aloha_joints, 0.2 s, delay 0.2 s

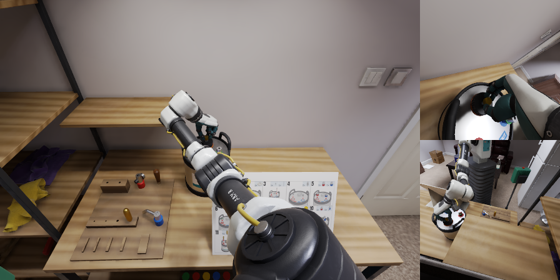R joints 44 36 51 -11 -98 84, 447 -649 238, 0 1 -100, -37 -93 -1, 12, tips 14 34 124, 24 61 125, 7 61 125, -10 43 56, -22 42 51. Torso joints 436. Base. Head -56 38. Camera 42 -77 772, 44 -65 -62, -83 -56 0
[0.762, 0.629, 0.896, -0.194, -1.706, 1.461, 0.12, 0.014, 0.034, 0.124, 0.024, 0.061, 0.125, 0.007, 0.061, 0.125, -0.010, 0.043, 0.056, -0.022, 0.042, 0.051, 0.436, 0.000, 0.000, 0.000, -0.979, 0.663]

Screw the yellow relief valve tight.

[0.617, 0.688, 1.097, -0.075, -1.654, 1.300, 0.16, 0.014, 0.032, 0.124, 0.024, 0.063, 0.125, 0.007, 0.062, 0.125, -0.010, 0.042, 0.056, -0.021, 0.042, 0.051, 0.436, 0.000, 0.000, 0.000, -0.978, 0.663]
